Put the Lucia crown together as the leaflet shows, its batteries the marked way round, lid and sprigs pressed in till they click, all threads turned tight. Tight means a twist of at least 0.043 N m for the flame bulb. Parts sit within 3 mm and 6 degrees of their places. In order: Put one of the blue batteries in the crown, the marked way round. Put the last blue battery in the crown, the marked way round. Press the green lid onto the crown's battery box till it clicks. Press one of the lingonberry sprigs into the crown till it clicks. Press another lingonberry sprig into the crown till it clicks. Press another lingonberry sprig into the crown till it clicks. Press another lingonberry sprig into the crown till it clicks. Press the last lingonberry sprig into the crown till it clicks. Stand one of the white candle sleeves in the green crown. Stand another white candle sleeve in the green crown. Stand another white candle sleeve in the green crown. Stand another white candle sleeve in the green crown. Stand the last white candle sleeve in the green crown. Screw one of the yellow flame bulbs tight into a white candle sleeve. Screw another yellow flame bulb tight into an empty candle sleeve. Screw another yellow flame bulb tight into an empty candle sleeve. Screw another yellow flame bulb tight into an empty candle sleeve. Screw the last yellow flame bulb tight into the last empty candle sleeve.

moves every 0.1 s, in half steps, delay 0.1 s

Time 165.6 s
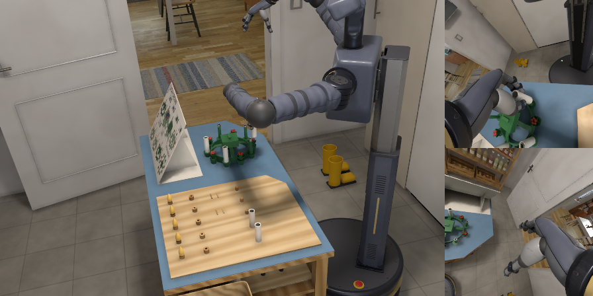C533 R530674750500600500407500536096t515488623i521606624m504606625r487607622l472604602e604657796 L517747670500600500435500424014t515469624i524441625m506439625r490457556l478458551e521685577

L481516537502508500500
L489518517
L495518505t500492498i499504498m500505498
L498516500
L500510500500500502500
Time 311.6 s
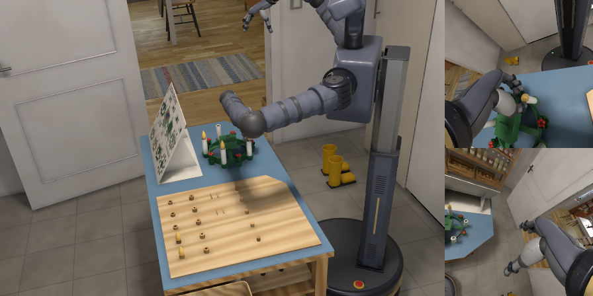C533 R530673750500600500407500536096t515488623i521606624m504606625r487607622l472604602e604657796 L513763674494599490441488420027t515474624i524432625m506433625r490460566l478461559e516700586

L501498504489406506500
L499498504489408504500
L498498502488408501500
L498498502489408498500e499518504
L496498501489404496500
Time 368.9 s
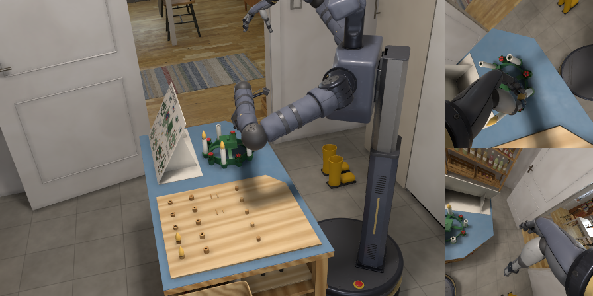C533 R530674750500600500407500536096t515488623i521606624m504606625r487607622l472604602e604657796 L512763675508590457517457411013t515468624i524442626m507439625r490460560l479460555e516716595

L508500498500610500500e491488516
L505500497500610498500r499499498l500499498e491486514
L505500495500610498500
L505500493500610500500
L503500493500610500500
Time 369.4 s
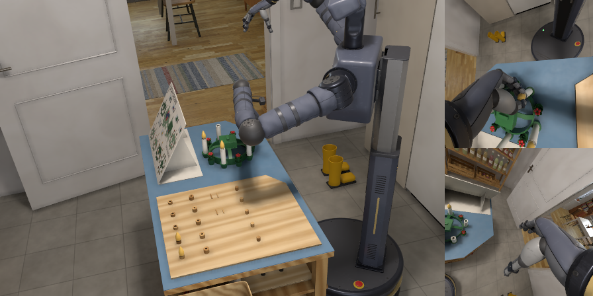C533 R530674750500600500407500536096t515488623i521606624m504606625r487607622l472604602e604657796 L512763674467590471432457441013t515468624i524442626m507439626r490459557l479459552e514714599

L502500491500610500500r500498499l500499499
L500500492500610500500
L498500492498610500500
L496500493498610500500e495482503
L496500493500610500500
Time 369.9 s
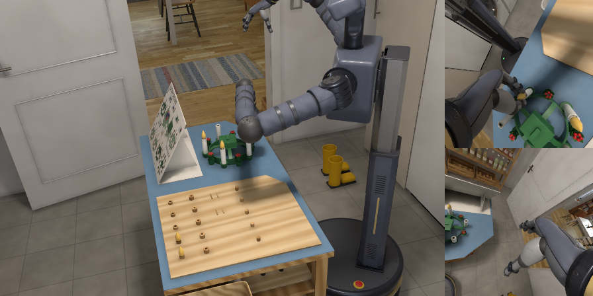C533 R530673750500600500407500536096t515488623i521606624m504606625r487607622l472604602e604657796 L512763674460590518418456537013t515468624i524442626m507439626r490457556l478458551e513711601

L494500493500606500500
L495500497500586500500
L498500498498562500500t501490497i499505498m499506497
L500498498498534500500t500497499i500502499m500502499
L500498500t500501500i500499500m500499500
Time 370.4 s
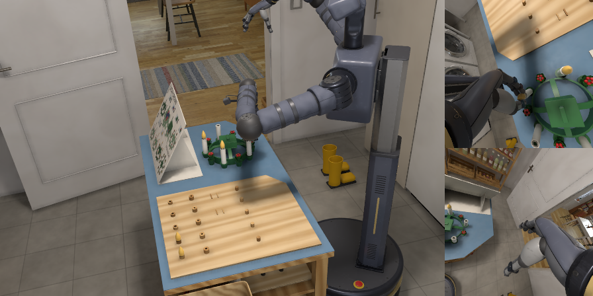C533 R530674750500600500407500536096t515488623i521606624m504606625r487607622l472604602e604657796 L512763674485590540468457584013t515468624i524442626m506439625r490457556l478458551e512709600

Lt500502500i500498500m500497500
L500500500t500503500i500496500m500496500
Lt500504500i500496500m500495500
Lt500504500i500492500m500496500r500502504l500502503
Li499494500r500501504l501503505
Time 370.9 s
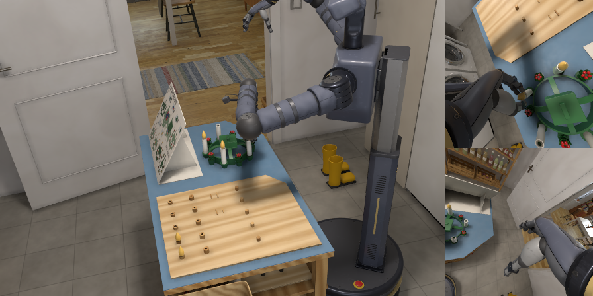C533 R530673750500600500407500536096t515488623i521606624m504606625r487607622l472604602e604657796 L512763674485590540469457585022t515472625i524437626m507434625r490457556l478458551e512709600

Lr500502507l500501503
Ll501501505
L500500500500496500500r500500504
L502500500500472500500i500501500r500500502l501501504
L502500502500444500500r500500502l500500502
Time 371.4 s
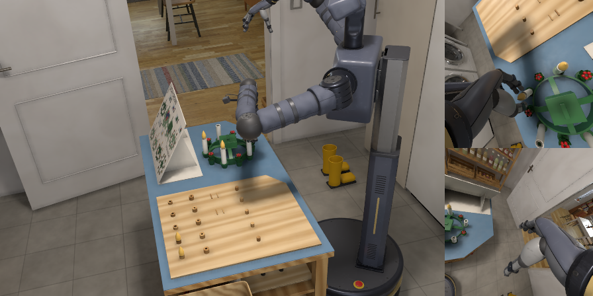C533 R530673750500600500407500536096t515488623i521606624m504606625r487607622l472604602e604657796 L512763674485590540468457584027t515474625i523432626m506433625r490460564l479461557e512709600

L505500505500418500500
L505500505500400500500r500500501e501508504
L503500505500392502500
L502498508500390502500
L502500508502390500500
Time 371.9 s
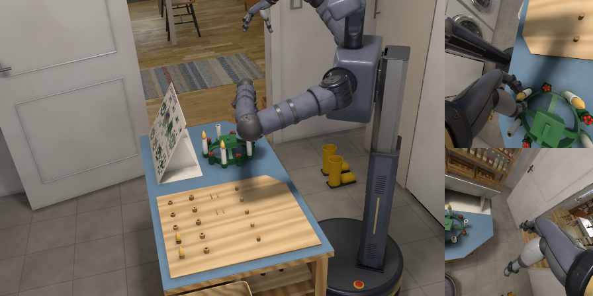C533 R530673750500600500407500536096t515488623i521606624m504606625r487607622l472604602e604657796 L512763674459590513415456529026t515474625i524433626m506433625r490459566l479461559e513712601

L499500506502390500500
L499500506500390500500e504504489
L497500507500392500500
L495500505500392500500
L495500503500390500500
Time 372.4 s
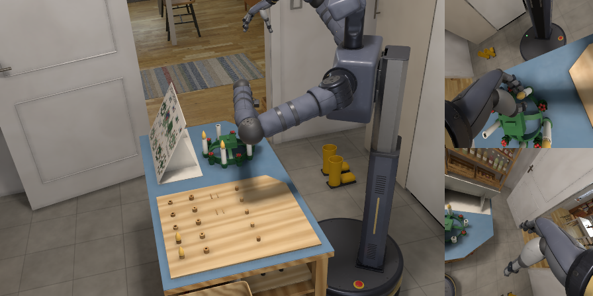C533 R530674750500600500407500536096t515488623i521606624m504606625r487607622l472604602e604657796 L512763674467590472431457442026t515474625i524433626m506433625r490459566l479461559e514714598

L495498503500390502500
L494498501500390502500
L494500501500390500500
L494500499500390500500e505502487
L492500500500390502500
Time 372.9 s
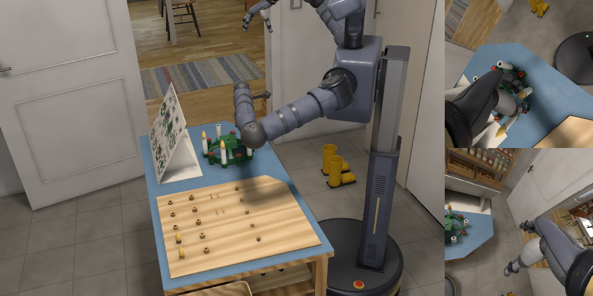C533 R530673750500600500407500536096t515488623i521606624m504606625r487607622l472604602e604657796 L512763674508590457515456411026t515474625i524433626m506433625r490459566l479461559e516716594

L493500497500396502500
L497500497500418500500
L498500498500446500500
L498500500500472500500
L500500500
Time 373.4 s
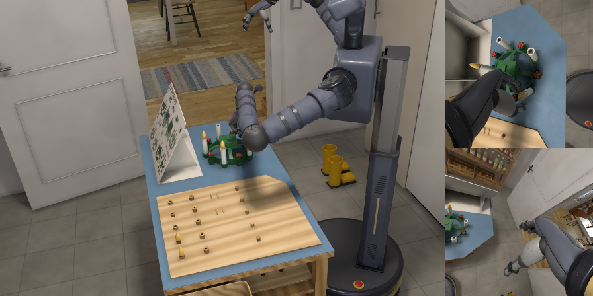C533 R530673750500600500407500536096t515488623i521606624m504606625r487607622l472604602e604657796 L511763674534590473570457443026t515474625i524433626m506433625r490459566l479461559e517718593

hold
hold
Lt500494500i500506500m500505500
hold
Li500506500m500505500
Lt500495500i500501500m500505500
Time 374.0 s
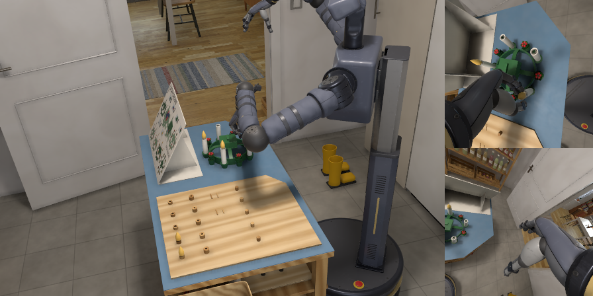C533 R530674750500600500407500536096t515488623i521606624m504606625r487607622l472604602e604657796 L511763674535590474572457446018t515469625i524437626m506437625r490459566l479461559e517718593

Lt500495500m500505500
Lt500500499m500505500
Lt500497499i500504499m500502499
Lt500492497i499507498m500504497r500500499l500500499
Lt501487497i499508498m499505497r500500497l501500497
Lm499506497
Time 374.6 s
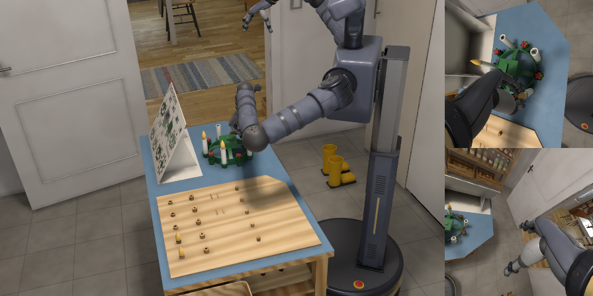C533 R530674750500600500407500536096t515488623i521606624m504606625r487607622l472604602e604657796 L511763674535590474572457446013t515467624i524439626m506440625r490459564l479461558e517718593

L502498502500512500500r500500497
L503500503500534500500t501490497i499505498m500505498r500500497l501500498
L505500503500562500500t501491497i499506498l500500498
L507500503500590498500r500500497l500500498e493486508
L509500504500604498500l500500498
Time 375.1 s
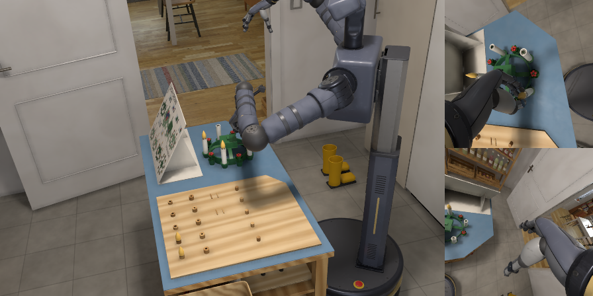C533 R530674750500600500407500536096t515488623i521606624m504606625r487607622l472604602e604657796 L511763675524590464550457425013t515467624i524438626m506440625r490460561l479461555e517717594

L509500502500608500500t500489497r500499497l500499498
L508500500500610500500l500499498
L508500498500610500500t500488496i498507498m500505498r500499498l500499498
L507500496500610500500t500487496m500506498
L507500494500610500500r499499499l500499499
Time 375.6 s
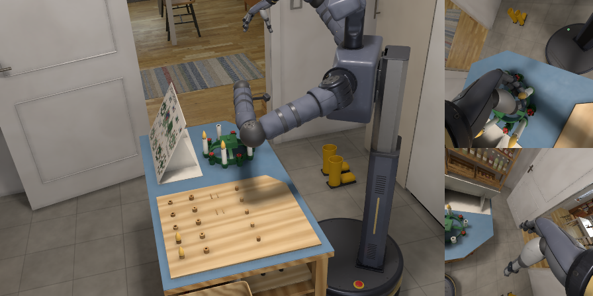C533 R530674750500600500407500536096t515488623i521606624m504606625r487607622l472604602e604657796 L512763675481590460462456418013t515467624i524438626m506440625r490459557l478459552e515715597

L505500493500610498500i499508498
L504500491500610498500e493486514
L502500491500610500500r500499499
L500500492500610500500
L498500492500610500500
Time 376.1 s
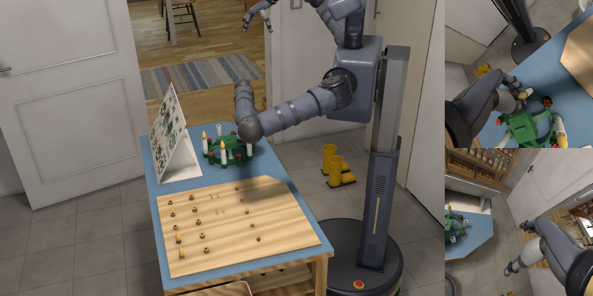C533 R530673750500600500407500536096t515488623i521606624m504606625r487607622l472604602e604657796 L512763674457590501410457500012t515467624i524439626m506440625r490457556l478459551e513713600

L498500492500608500500
L496500493498608500500
L495500495498610500500e495480497
L493500497500598500500
L493500497500576500500
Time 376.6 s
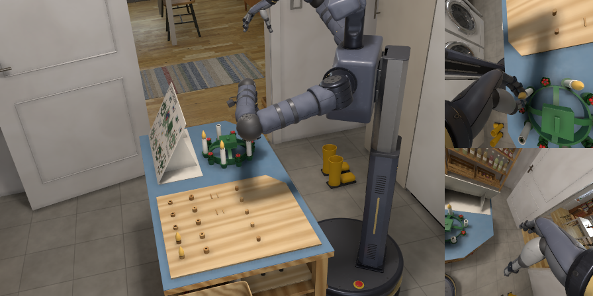C533 R530673750500600500407500536096t515488623i521606624m504606625r487607622l472604602e604657796 L512763674477590537451457576012t515467624i524439626m506441625r490457556l478459551e512709600

L496500499500548500500t500493498i499504499m500503499
L500500500500520500500t501500500i500499500m500501500
Lt500502500i500498500m500498500
Lt500503500i500497500m500497500
Lt500504500i500497500m500495500
